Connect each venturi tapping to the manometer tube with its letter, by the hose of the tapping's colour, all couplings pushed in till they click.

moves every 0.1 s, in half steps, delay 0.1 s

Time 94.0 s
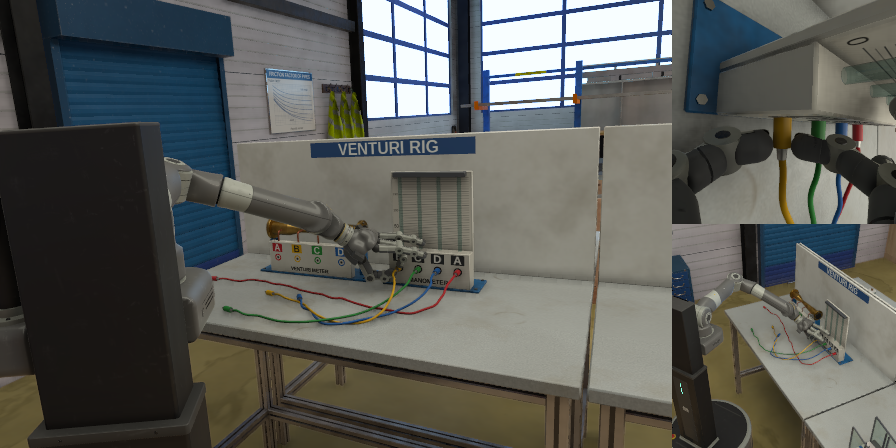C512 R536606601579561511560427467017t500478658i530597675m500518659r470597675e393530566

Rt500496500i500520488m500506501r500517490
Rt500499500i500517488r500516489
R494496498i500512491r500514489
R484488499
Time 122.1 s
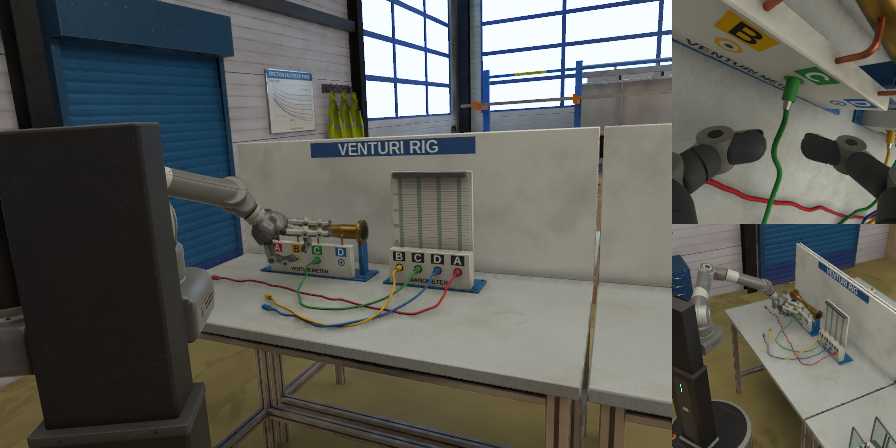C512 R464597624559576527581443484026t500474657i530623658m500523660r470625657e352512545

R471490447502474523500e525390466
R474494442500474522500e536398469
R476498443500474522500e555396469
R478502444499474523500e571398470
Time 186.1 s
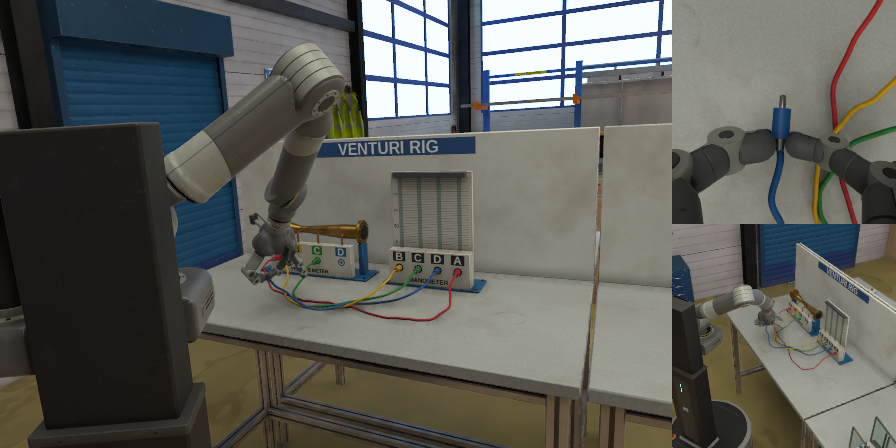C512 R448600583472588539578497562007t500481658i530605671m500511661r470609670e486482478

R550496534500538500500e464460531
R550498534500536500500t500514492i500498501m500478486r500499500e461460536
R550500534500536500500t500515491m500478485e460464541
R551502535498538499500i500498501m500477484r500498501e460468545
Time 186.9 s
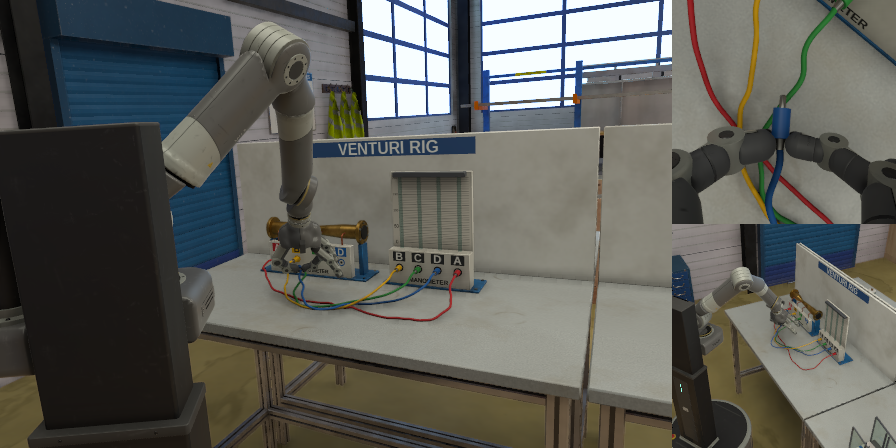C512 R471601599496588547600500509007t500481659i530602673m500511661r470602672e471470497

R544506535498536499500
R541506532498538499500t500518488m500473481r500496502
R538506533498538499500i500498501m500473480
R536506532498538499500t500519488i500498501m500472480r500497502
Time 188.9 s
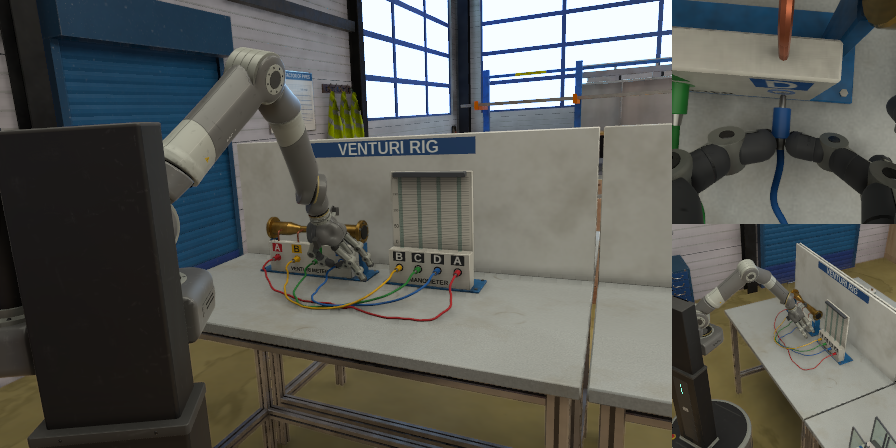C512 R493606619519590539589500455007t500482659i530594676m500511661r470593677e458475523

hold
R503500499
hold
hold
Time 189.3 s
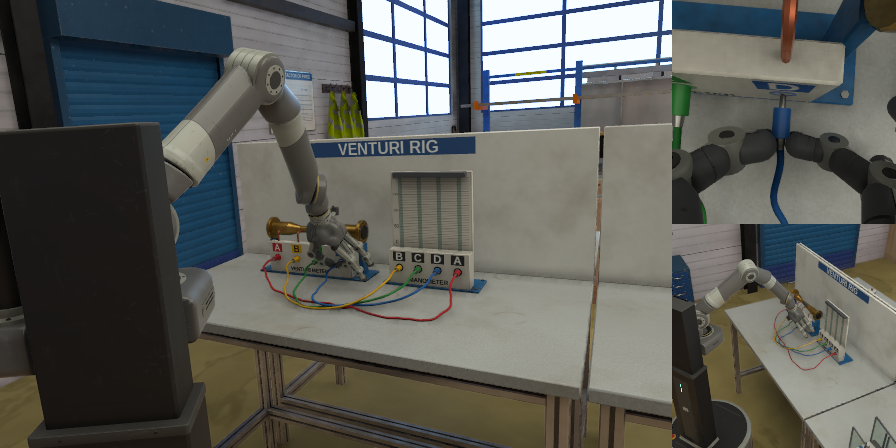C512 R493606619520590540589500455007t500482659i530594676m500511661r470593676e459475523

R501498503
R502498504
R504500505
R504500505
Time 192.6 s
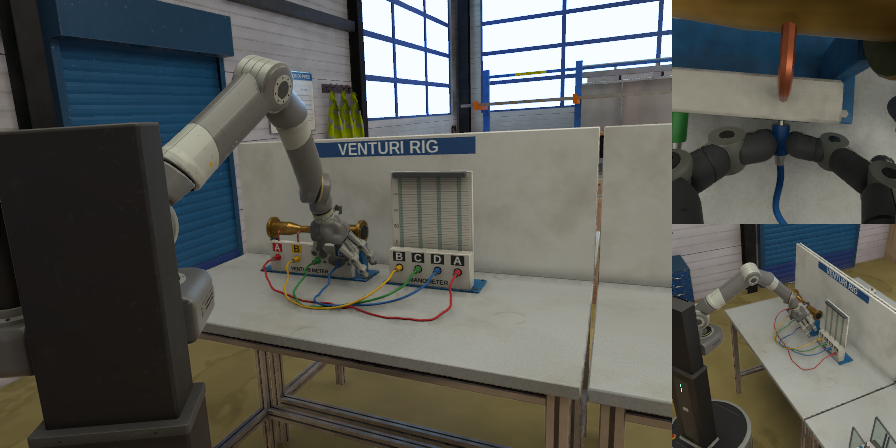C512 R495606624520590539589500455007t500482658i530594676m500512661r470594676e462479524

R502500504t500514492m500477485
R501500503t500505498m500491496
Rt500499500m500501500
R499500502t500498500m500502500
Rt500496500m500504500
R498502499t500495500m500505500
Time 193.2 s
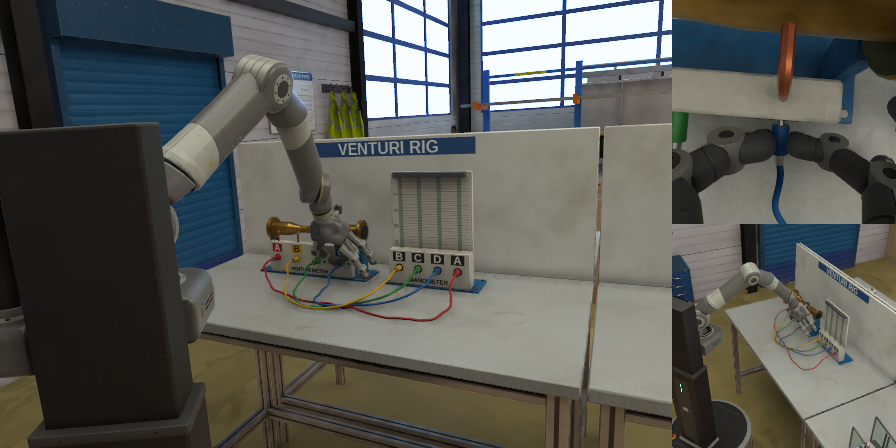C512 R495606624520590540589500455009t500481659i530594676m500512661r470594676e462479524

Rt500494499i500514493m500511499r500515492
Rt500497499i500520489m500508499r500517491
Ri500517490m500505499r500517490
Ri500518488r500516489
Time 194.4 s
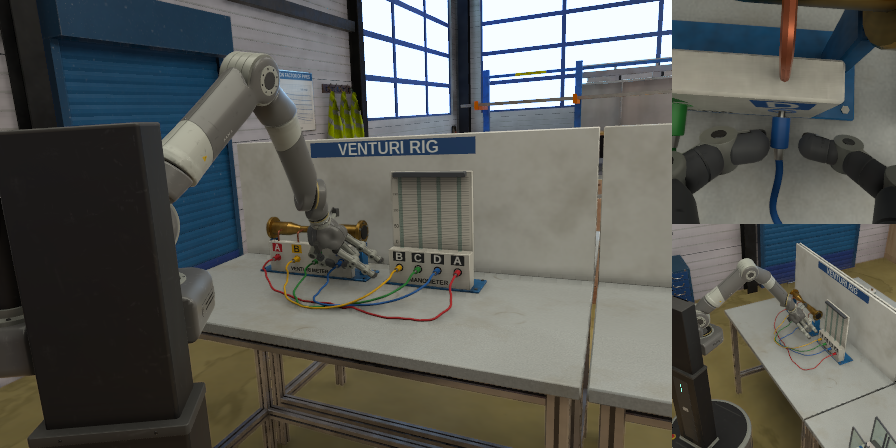C512 R494608622524585546588500453022t500476658i530624657m500522660r470624657e450475530

R497500498505502496500m500495500
Rt500504500m500495500
Rt500499500m500495500
R500500500500500500500t500498500m500495500
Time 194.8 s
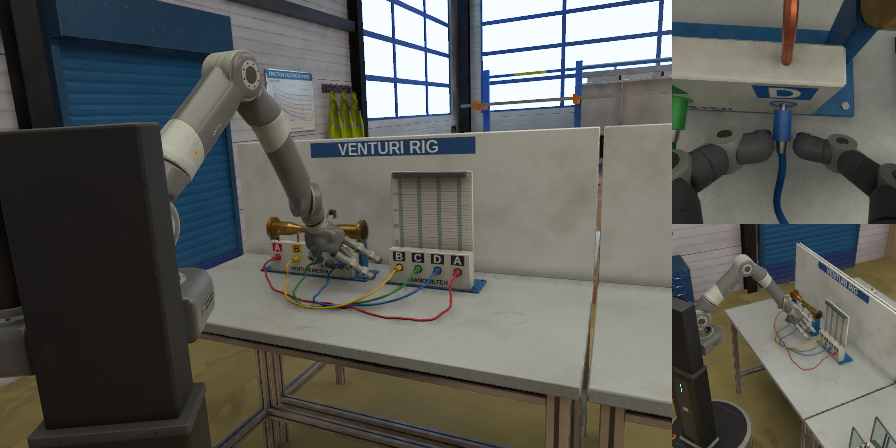C512 R493608621527583549588500452012t500481658i530625657m500516660r470624657e445474532

Rm500495500
Rt500503498i500499501m500496497r500499501
R500500500t500508496i500495504m500490493r500493506
Rt500510496i500493506m500489493
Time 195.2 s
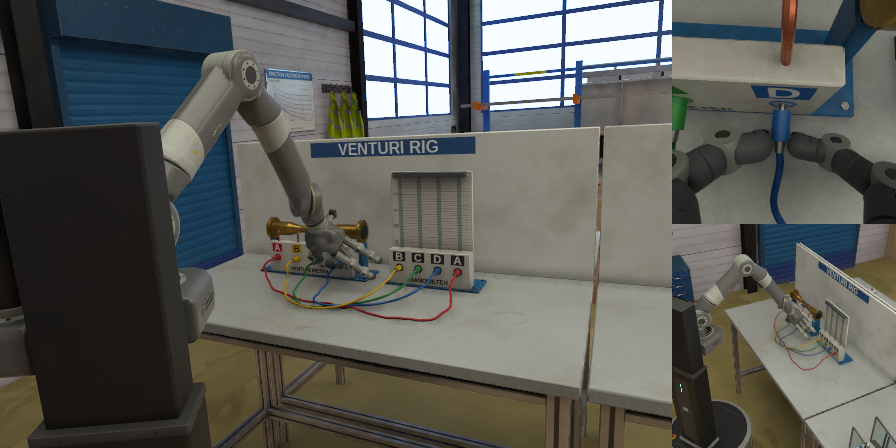C512 R493608621527583549588500452009t500480657i530624657m500512660r470624658e445474532

Rt500510496i500493506m500489494r500492506
Ri500492506m500488494r500492506
Rt500509496i500492506m500487493r500492506
Rt500510495i500492506m500485492r500492505
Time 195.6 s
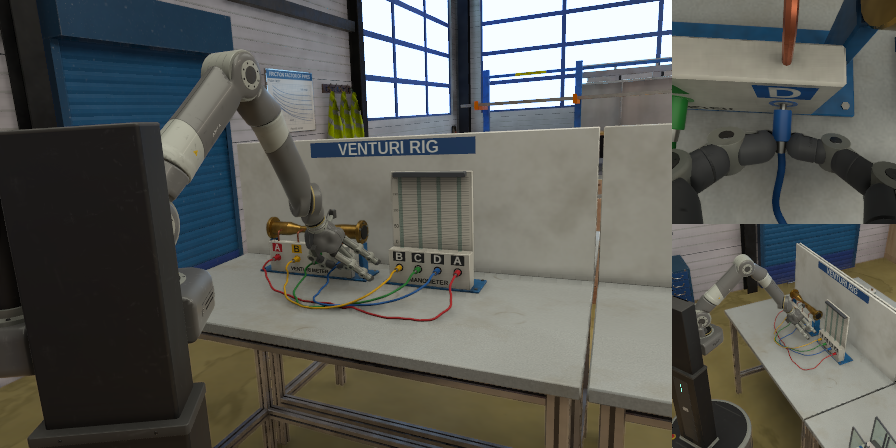C512 R493608621527583549588500452007t500482657i530615665m500512660r470614665e445474532

R502500501493500503500i500492505r500492505
R502498501487500508500t500511495i500492505m500484491r500492505
R503494502487500508500t500511494m500482489r500492505
R504494505492500504500t500513493i500494503m500479487r500492505
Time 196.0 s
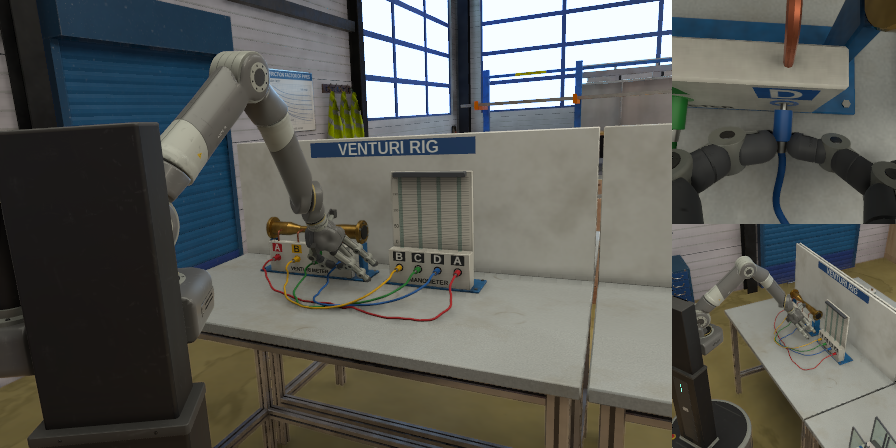C512 R493608621524587543588500452007t500482657i530606671m500512660r470605671e456476527

R503496507t500515491i500495503m500477485r500494503
R503498509t500516490i500495502m500475483
R505498511t500518489i500495502m500473481
R507496512i500497501r500498501
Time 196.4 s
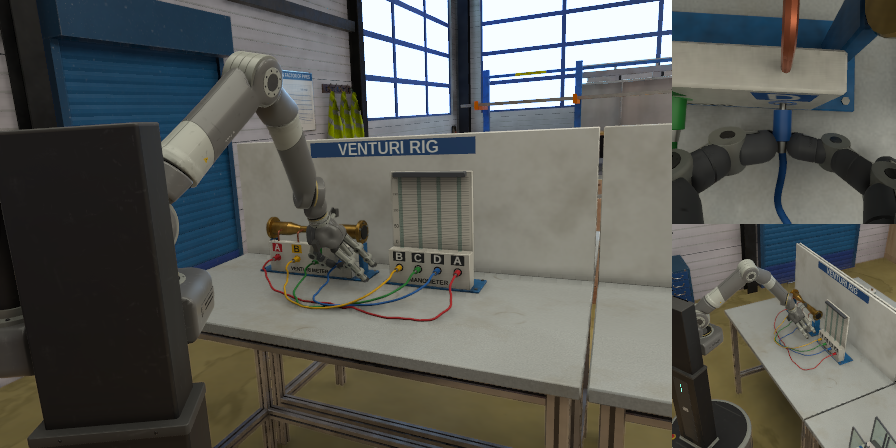C512 R493607621523588541588500452006t500483657i530600674m500512660r470598675e457477526

R507496514i500496502r500497501
R509498516
R509498516
R510496517
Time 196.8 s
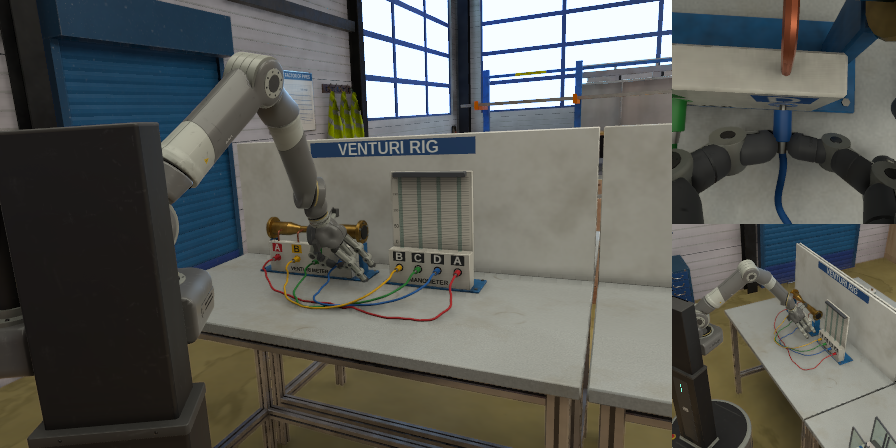C512 R494608622523588541588500452006t500483657i530596676m500512660r470595676e458477526

R511496519
hold
R509498516
R510498517
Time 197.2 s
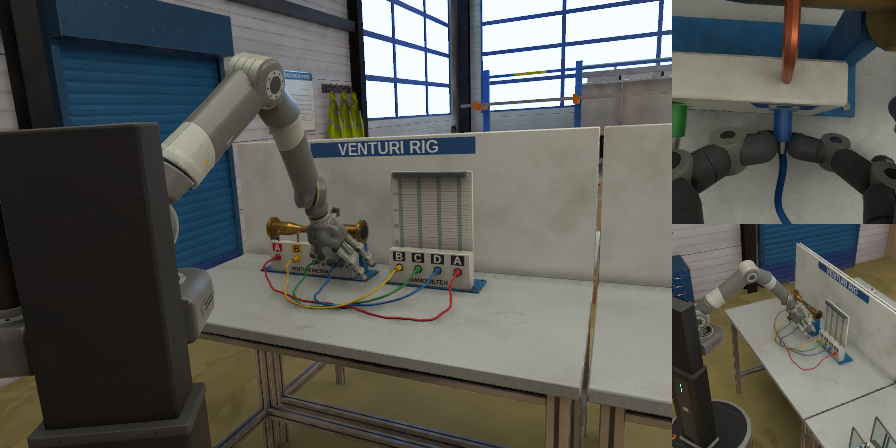C512 R494607622523588541588500452006t500483657i530595676m500512660r470595676e458478526

R511498519
R513498521
R513498523
R515498524
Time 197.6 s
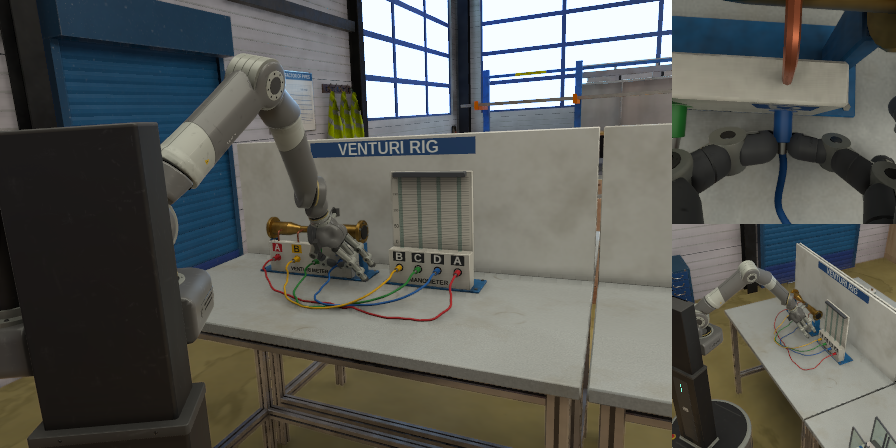C512 R494607623523588541588499452006t500483657i530595676m500512659r470595676e459478526

R515496524
hold
hold
hold
R510498514
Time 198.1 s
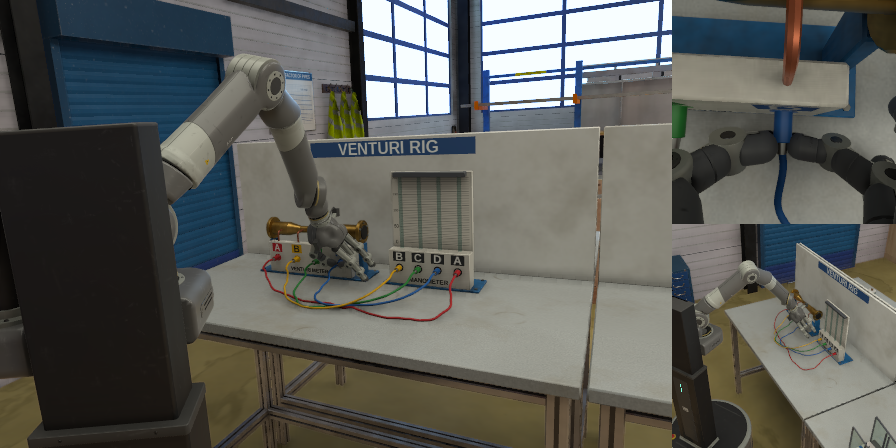C512 R494607623523588541588499452006t500483657i530595676m500512659r470595676e459478526

R505498503
R503498499
R501498498t500513493m500479487
R502498501t500504498m500492496
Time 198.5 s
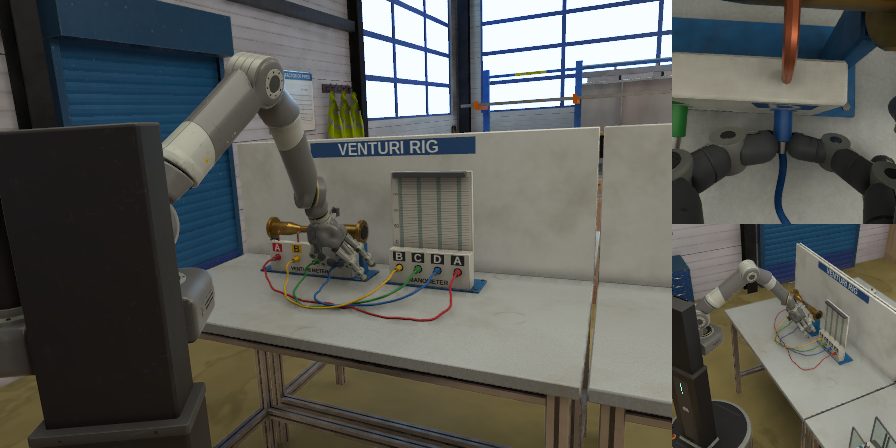C512 R494607622523588541588500452006t500483657i530595676m500512660r470595676e458477526

Rt500499500m500501500
R502500504t500498500m500502500
Rt500497500m500504500
Rt500496500m500504500
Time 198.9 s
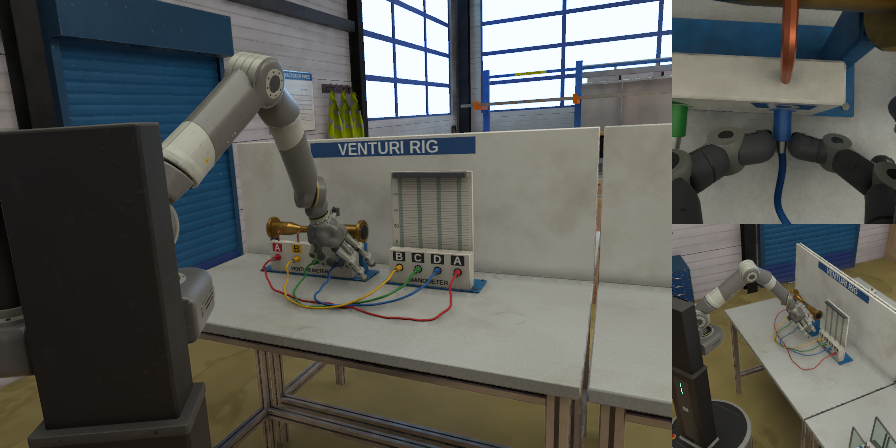C512 R494607622523588541588500452010t500481657i530595676m500514660r470595676e458477526

Rt500490500i500514492m500511500r500515492
Rt500490500i500517491m500509500r500517491
Rt500494500i500517490m500506500r500517490
Rt500500501i500516489r500516489
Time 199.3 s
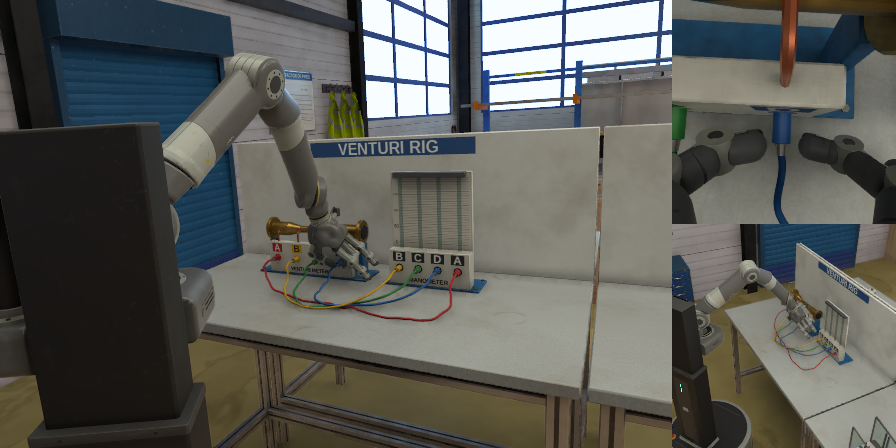C512 R494607623523588541588500452028t500472657i530610668m500523660r470610668e458477526

R498492496i500512490r500514489
R496482492i500511491
R491470484t500501500r500506495
R488458478
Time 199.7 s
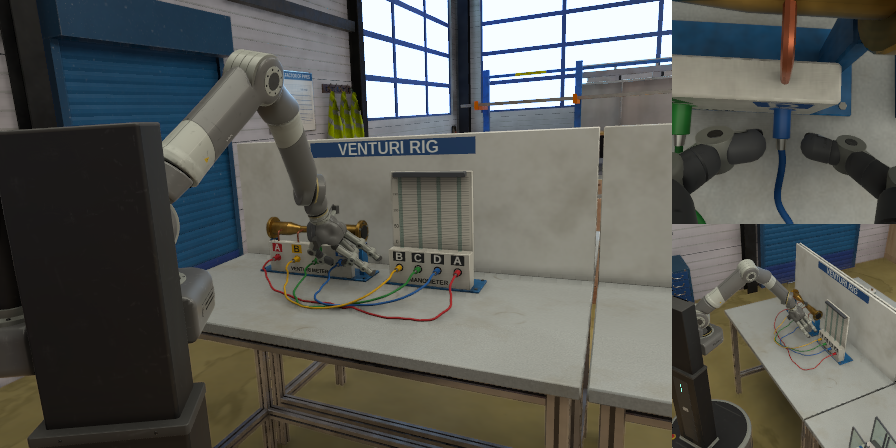C512 R493604621523588541588500452027t500474658i530623658m500523660r470623658e457474524

R482444466501500496500
R471438449502500489500
R462442438502498487500
R459452432502498487500
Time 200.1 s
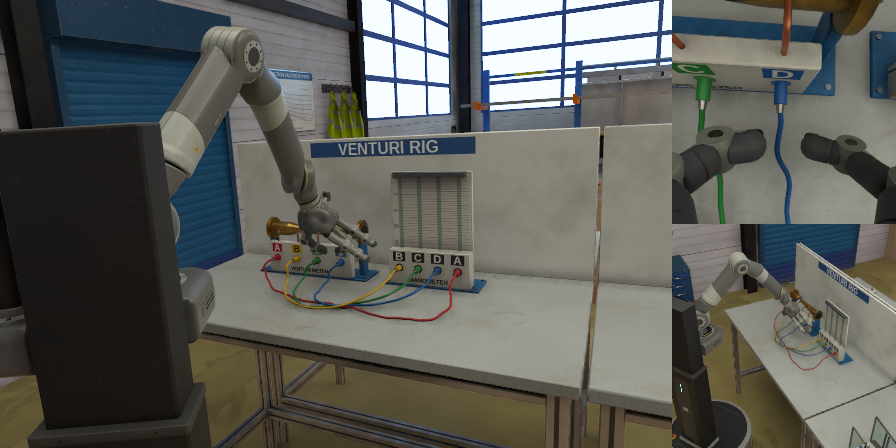C512 R487591611528586543588495453026t500474658i530624657m500523660r470625657e444461516

R465464433502500487500e406450471
R469472445501500488500e422464476
R473480455501500491500e434474480
R478484461502500494500e455480477
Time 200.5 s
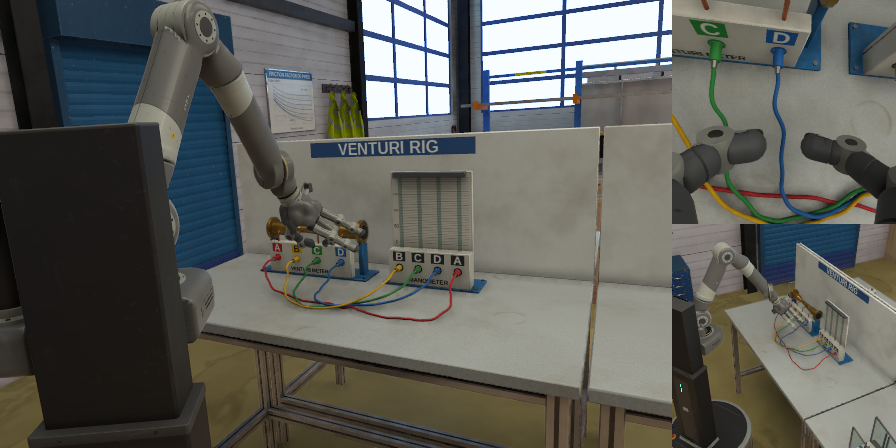C512 R481583598535582545587488453026t500474658i530624657m500523660r470625657e426452510

R484484467501500496500e477484473
R490488479e490490479
Re497496491
R497504498498500499500
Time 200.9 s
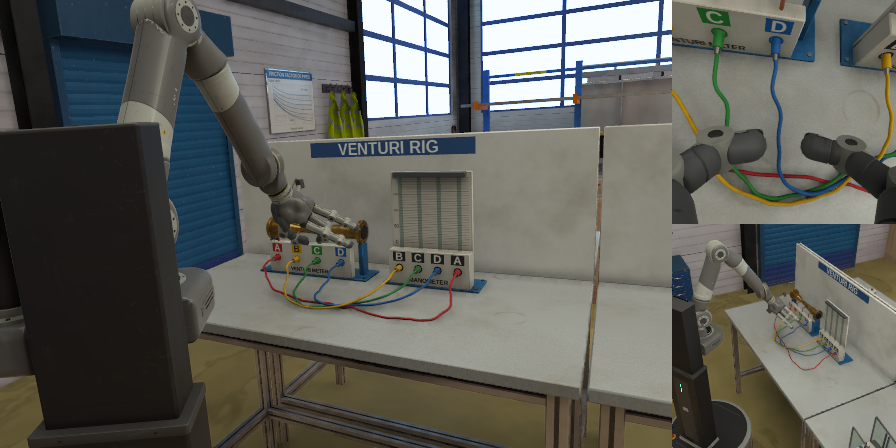C512 R478581593537581545587487453026t500474658i530624657m500523660r470625657e422450505

hold
hold
hold
hold
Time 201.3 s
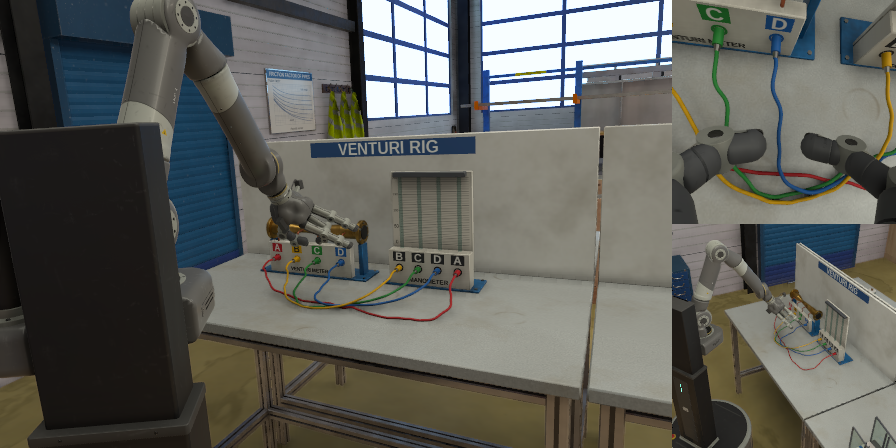C512 R478581593538581545587486453026t500474658i530624657m500523660r470625657e422450505

hold
hold
hold
hold
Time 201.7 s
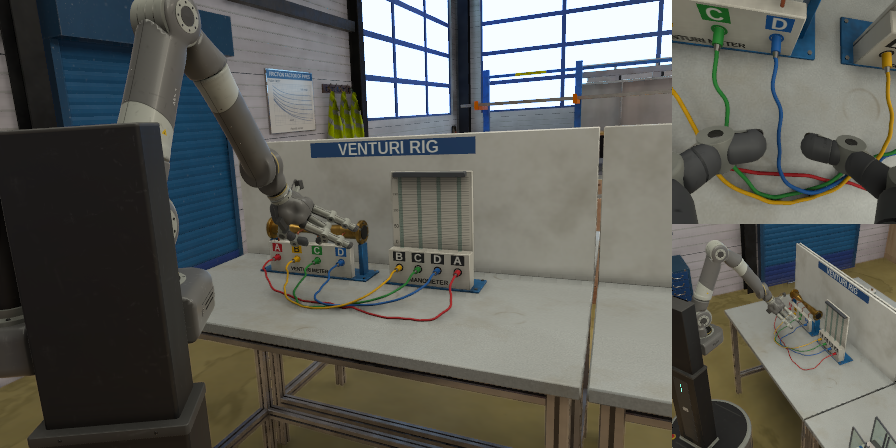C512 R478581593538581545587486453026t500474658i530624657m500523660r470625657e422450505

hold
hold
hold
hold
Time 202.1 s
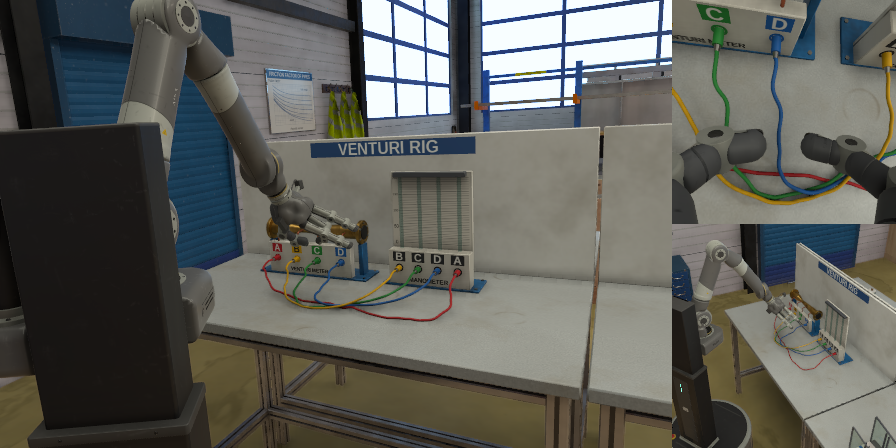C512 R478581593538581545587486453026t500474658i530624657m500523660r470625657e422450505

done
